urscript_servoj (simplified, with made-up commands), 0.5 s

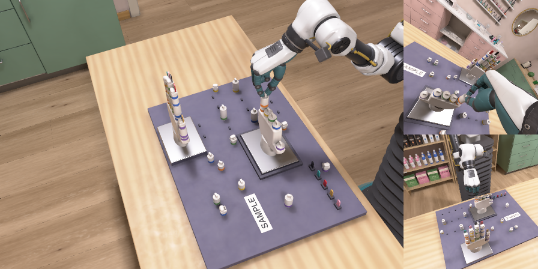R joints 21 3 112 -10 -94 15, 507 -279 1056, 8 -2 -100, 94 -34 8, 0, tips 14 40 124, 16 54 125, 7 45 63, -10 43 56, -22 42 51. Torso joints 451. Base. Camera 952 329 1783, -25 -60 -76, -87 48 -9
servoj([0.3688, 0.0449, 1.9631, -0.1782, -1.6372, 0.2677])
rq_move(255)
set_thumb([0.014, 0.040, 0.124])
set_index([0.016, 0.054, 0.125])
set_middle([0.007, 0.045, 0.063])
set_ring([-0.010, 0.043, 0.056])
set_little([-0.022, 0.042, 0.051])
set_torso([0.451])
set_base([0.000, 0.000, 0.0000])

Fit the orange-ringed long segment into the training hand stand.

servoj([0.3404, 0.0589, 1.9540, -0.1452, -1.6043, 0.2635])
set_thumb([0.018, 0.065, 0.113])
set_index([0.021, 0.030, 0.113])
set_little([-0.022, 0.042, 0.050])
set_base([0.000, 0.000, 0.0001])
